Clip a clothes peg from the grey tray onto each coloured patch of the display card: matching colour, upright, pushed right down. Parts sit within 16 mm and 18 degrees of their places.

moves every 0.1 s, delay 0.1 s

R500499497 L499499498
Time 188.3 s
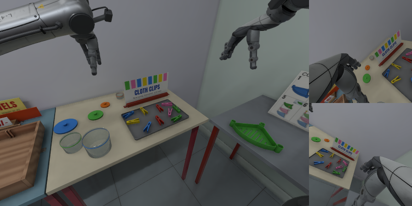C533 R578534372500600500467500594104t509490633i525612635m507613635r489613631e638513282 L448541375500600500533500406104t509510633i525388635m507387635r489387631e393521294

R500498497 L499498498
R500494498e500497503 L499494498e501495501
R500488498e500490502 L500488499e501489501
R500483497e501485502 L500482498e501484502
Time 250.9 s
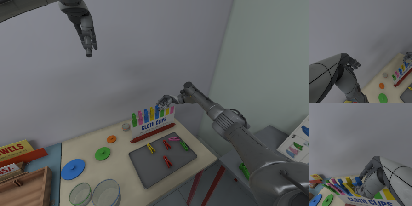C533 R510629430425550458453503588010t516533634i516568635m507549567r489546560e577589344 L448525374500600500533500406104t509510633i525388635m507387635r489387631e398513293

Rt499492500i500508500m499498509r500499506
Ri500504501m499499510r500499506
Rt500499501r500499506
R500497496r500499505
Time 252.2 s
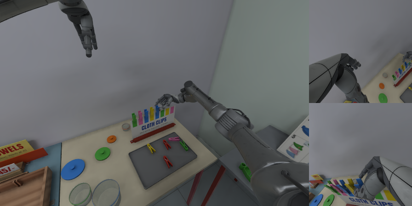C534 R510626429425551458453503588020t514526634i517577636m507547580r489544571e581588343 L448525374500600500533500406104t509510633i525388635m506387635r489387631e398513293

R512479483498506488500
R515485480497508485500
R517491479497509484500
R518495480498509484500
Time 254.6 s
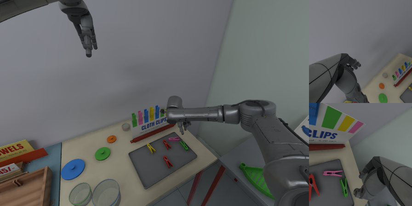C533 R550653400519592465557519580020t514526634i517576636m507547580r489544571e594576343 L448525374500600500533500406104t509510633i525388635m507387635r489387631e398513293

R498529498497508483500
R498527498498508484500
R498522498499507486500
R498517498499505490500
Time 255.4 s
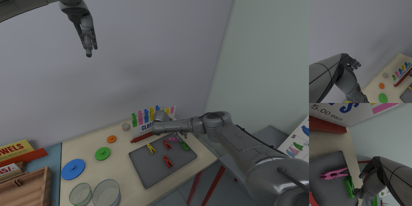C534 R551670399542579455574500568020t514526634i517576636m507547580r489544571e568591345 L448525374500600500533500406104t509510633i525388635m507387635r489387631e399513293

hold
hold
R499499500
R499500500
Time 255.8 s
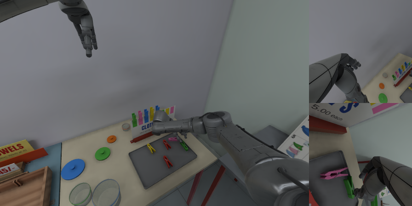C533 R551670399542579455574500568020t514526634i517576636m507547580r489544571e567591345 L448525374500600500533500406104t509510633i525388635m507387635r489387631e398513293

hold
hold
R500499498
R500505499500501499500
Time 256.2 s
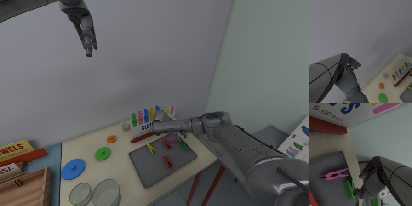C533 R550671399542579455574500568020t514526634i517576636m507547580r489544571e567591345 L448525374500600500533500406104t509510633i525388635m507387635r489387631e398513293

R499512499500502499500
R499513498
R500511498
R501506499501500500500
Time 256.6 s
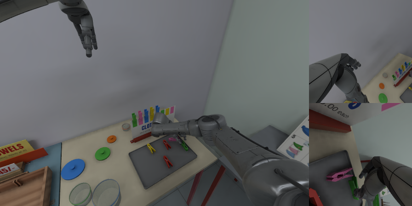C533 R550676399541578454575500566020t514526634i517576636m507547580r489544571e563594344 L448525374500600500533500406104t509510633i525388635m507387635r489387631e399513293

R499502498
R496500497
R493498496
R491496495
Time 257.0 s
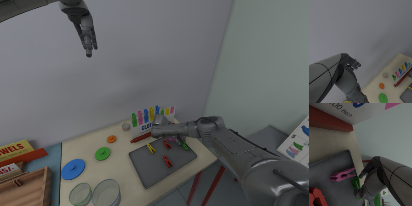C533 R549677399541579454575500566020t514526634i517576636m507547580r489544571e562596344 L448525374500600500533500406104t509510633i525388635m507387635r489387631e398513293

R491496495
R492497495
R493498495e491499501
R497504497e489501500
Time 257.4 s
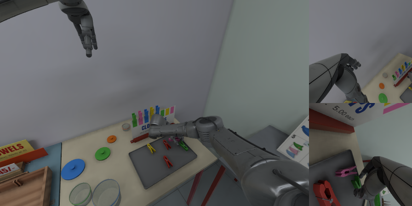C533 R546676398541579454575499566020t514526634i517576636m507547580r489544571e561596344 L448525374500600500533500406104t509510633i525388635m507387635r489387631e399513293

R501509499t501502500i500498500
R503507499t501505500i500495500
R503502500t501509500i500491500
Rt502510500i500489500
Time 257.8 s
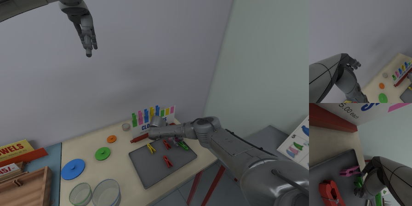C533 R546679398541579454575500566015t515529634i517573636m507547580r489544571e559597343 L448525374500600500533500406104t509510633i525388635m507387635r489387631e399513293

Ri500491500
R501498498t501511496i502488496m500500499r500500499
Rt503528488i505472487m500500497r500500497
R500498498t505542478i508460477
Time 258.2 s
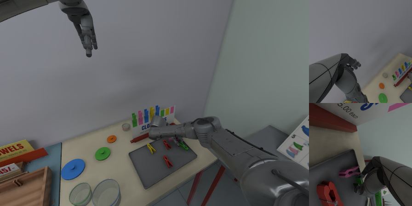C533 R547679398541579454575499566008t516533634i517568636m507547579r489544570e559597343 L448525374500600500533500406104t509510633i525388635m507387635r489387631e399513293

R500491498500500501500t505541479m500500497r500500497
R500484499500499502500t504536481m500500497r500500497
R500478499501497505500t503529486i504472485m500500497r500500497
R500473499502495508500t501522491i503479491m500500497r500501497
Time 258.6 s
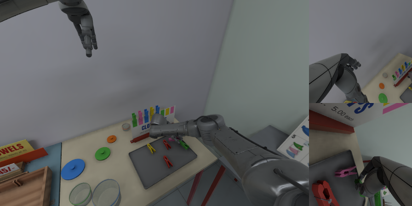C534 R546675398540580455574501568000t517540632i518561633m507547575r489544566e562594344 L448525374500600500533500406104t509510633i525388635m507387635r489387631e399513293

R500471500502493511500t501516494i502485494m500500497r500501497
R500471500502491514500t501520492i502481492m500500497r500501497
R499471500502491515500t502525489i503475488m500500497r500501497
R499471501502491515500t503530486i506471485m500500497e533478497
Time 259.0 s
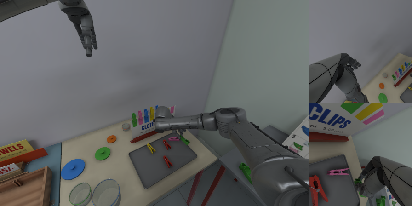C533 R546663399530588462564511576000t517539633i517563634m507548571r489545562e578586345 L448525374500600500533500406104t509510633i525388635m507387635r489387631e398513293

R498471503502491516500t504533483i507468482m500500497r500501498
R498472503502491516500t504536480i507466479m500501498r500501499
R497473503502490515500t504536481i507466480
R497473504502490515500t505537480i508464479m500501499
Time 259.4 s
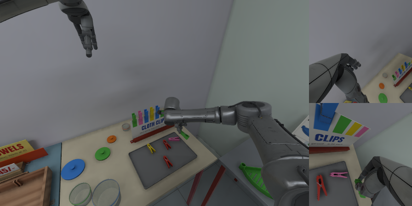C533 R544652401514594469549521585000t517541632i517561634m507548568r489546560e594577343 L448525374500600500533500406104t509510633i525388635m506387635r489387631e398514293

R496472505502491516500t505537480
R495473506502491516500t504537480
R494475507502491515500t504537480i508463478
R494475508503491515500t504536480e515487493
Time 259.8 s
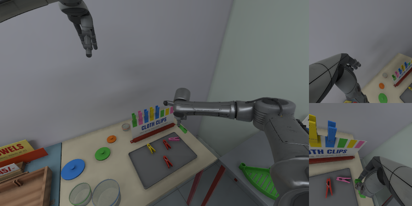C533 R542641404496596473530527591000t517541632i517562634m507549568r489547560e605571338 L448525374500600500533500406104t509510633i525388635m507387635r489387631e398514293

R493475509503490516500t504536481i508464479e513490493
R493476510502490516500t504535481e510494494
R492478511502491515500t504535481
R491478512503491515500t504535482
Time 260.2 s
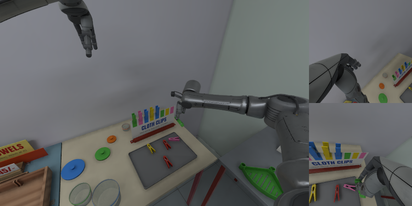C533 R538630409478594474509529595000t517541632i517562634m507549568r489547560e611566335 L448525374500600500533500406104t509510633i525388635m506387635r489387631e398513293

R490479513503491516500t503535482i507465480
R489482513503491516500t503534482
R489484515503491515500t503534482
R488485516503491515500t502531485i506468483
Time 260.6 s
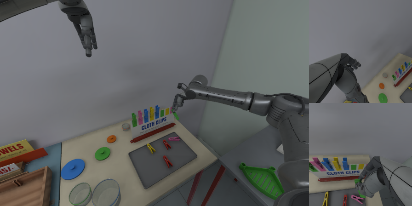C533 R533622415461588473489525596000t517541632i518562634m507549568r489547560e613565334 L448525374500600500533500406104t509510633i525388635m507387635r489387631e398513293

R486486517503491515500t502527488i505471486
R486489518502491515500t501521492i504477490
R485492519503491515500t500514495i503484494m500500499r500501499
R485494520503491515500t499513496i502487495
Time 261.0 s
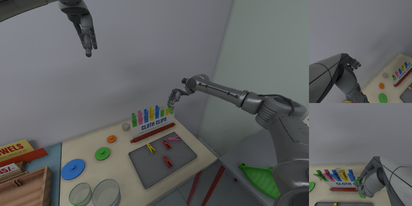C533 R526616423446578469471517594000t517539633i517561634m507549567r489547560e608569337 L448525374500600500533500406104t509510633i525388635m506387635r489387631e398513293

R486497521503491515500t500518493i503483493
R486500520503491515500t501523491i503479491m500500501r500499501
R488503515503492512500t502528488i505475488
R491503510502494509500t503533485i506469484
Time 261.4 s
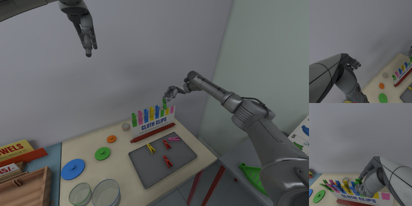C534 R520616433434565463455505589003t516537634i517563635m507549567r489547560e592577343 L448525374500600500533500406104t509510633i525388635m507387635r489387631e398513293

R495501503501497505500t504538481i508464480
Rt504538479i508463478
Rt503536481i507465480
Rt502529487i506472486m500500499r500501499
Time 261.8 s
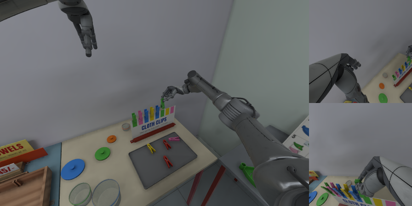C534 R518616435431561461451501587000t517541633i517561634m507549567r489546560e582578346 L448525374500600500533500406104t509510633i525388635m507387635r489387631e398513293

Rt500521492i504478491m500501498r500501498
Rt499514495i502485494
Rt499513495m500500501r499500500
Rt499514495i502486495m500499501r500500501
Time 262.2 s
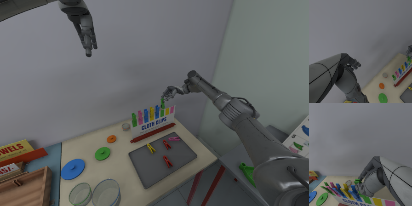C534 R518616435431561461451501587002t516538634i517563635m507550566r489547559e582578346 L448525374500600500533500406104t509510633i525388635m507387635r489387631e398513293

R499498496t500516495i503486495
Rt500518494i503484494
Rt500519493i503482493m500500501
Rt500520493
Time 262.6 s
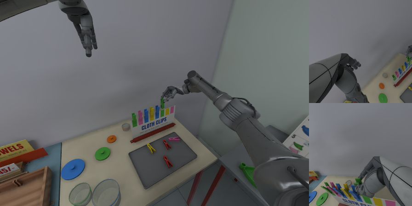C533 R518616435431561461451501587005t516535634i518565635m507549567r489547560e583578346 L448525374500600500533500406104t509510633i525388635m507387635r489387631e398513293

R500501498500500501500t500521493i503481493
R502506498500501503500t501521492i504480492
R502511497500502503500t501522492
R501513497t501521492
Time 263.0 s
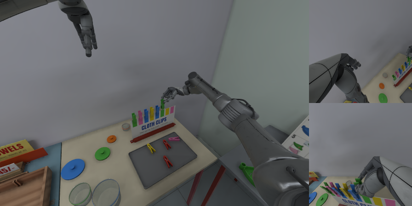C534 R519619435429559462452500588004t516537634i518564635m507549568r489547560e582579346 L448525374500600500533500406104t509510633i525388635m506387635r489387631e398513293

R499512497t500520493
R498513497t500520493
R499511497t500520493
R499508496t500520493
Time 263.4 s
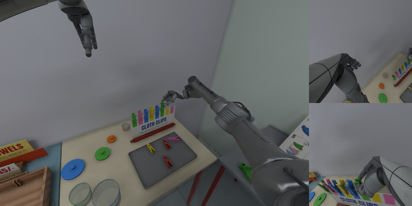C533 R519625435429559462453500588003t516537634i519564635m507549568r489547560e579582346 L448525374500600500533500406104t509510633i525388635m507387635r489387631e398513293

R500504496t500510497i500490497
R500501497t500499500i500499500
R499499497i501500500
Ri501498499
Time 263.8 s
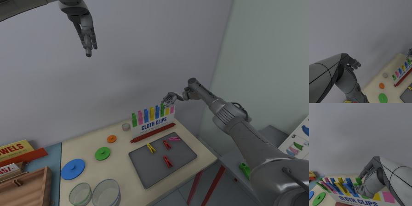C534 R519628435428559462453499588009t516533635i518567636m507549568r489547560e577582346 L448525374500600500533500406104t509510633i525388635m507387635r489387631e398513293

Rt500503499i500499499
R499498496t500502499i500499499
Rt500498499i500502499m500500501
Rt499493499i499507499m500499505r500498505
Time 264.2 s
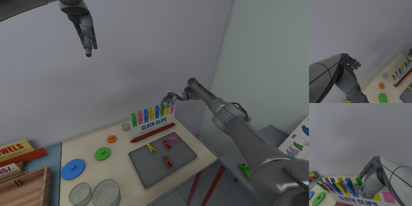C534 R519628435429559462453500588010t516532634i519569636m507549568r489547560e577582346 L448525374500600500533500406104t509510633i525388635m507387635r489387631e398513293

Rt499492500i498509500m500499506r500497507
Ri498506500m500500506r500499507
Rt500498500i499501500m500500506r500499506
R500497494t500501500m500499506r500499505
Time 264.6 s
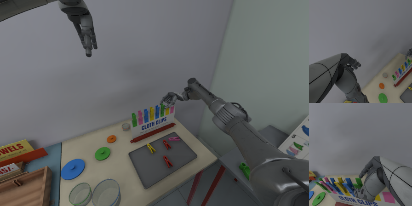C534 R519628435429559462453499588021t514525634i517577635m507548575r489545567e577582346 L448525374500600500533500406104t509510633i525388635m506387635r489387631e398513293

Rm500500502
Rm500500502
hold
hold
R499491496e498493503
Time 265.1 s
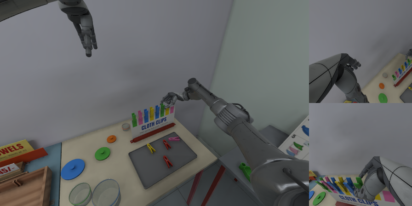C533 R519628435429559462453499588019t515526634i517576635m507547579r489544571e579583346 L448525374500600500533500406104t509510633i525388635m507387635r489387631e398513293

R500483495
R501476489500504499500
R501474481500507498500
R500479472500511497500
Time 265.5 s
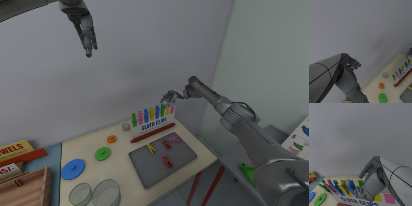C534 R519622433428560464455500589019t515526634i517576635m507547580r489544571e587582343 L448525374500600500533500406104t509510633i525388635m507387635r489387631e399513292

R496487465499515496500
R492494462499515496500
R490500465499514497500
R488504466498513498500
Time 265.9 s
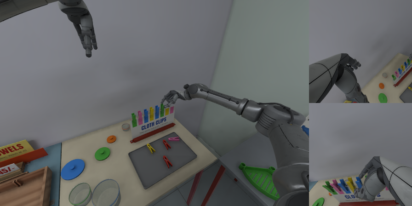C533 R518617421427564478474503596019t515526634i517576635m507547580r489544571e611574333 L448525374500600500533500406104t509510633i525388635m507387635r489387631e398514293

R486507464498513497500e513519485
R486511463498515497500e507543482
R487515464499517497500
R487518465499518496500
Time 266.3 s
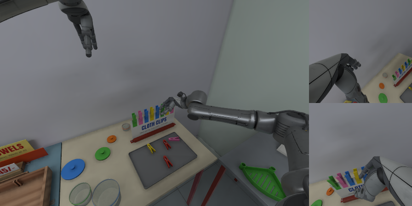C533 R513620406427568492494506600019t515526634i517576635m507547580r489544571e619579326 L448525374500600500533500406104t509510633i525388635m507387635r489387631e398513293

R486522467499519495500
R485526469499520495500
R486530472498520495500
R488533476498519494500e469540495
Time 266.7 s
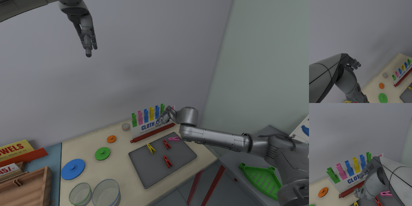C533 R507630393432573511523506597019t515526634i517576635m507547580r489544571e614600320 L447525374500600500533500406104t509510633i525388635m507387635r489387631e398513293

R490536479498519494500e467537494
R491538482498519494500e464537493
R493540486498519494500e462536492
R494542489498520494500e461532491
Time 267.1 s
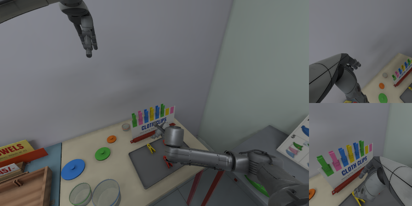C533 R503645384443578527549506587019t515526634i517576635m507547580r489544571e601617316 L448525375500600500533500406104t509510633i525388635m507387635r489387631e398514293

R495541492498520494500e460528492
R496538495499519493500e460524493
R497531496499518494500e463519495
R498523497499515495500
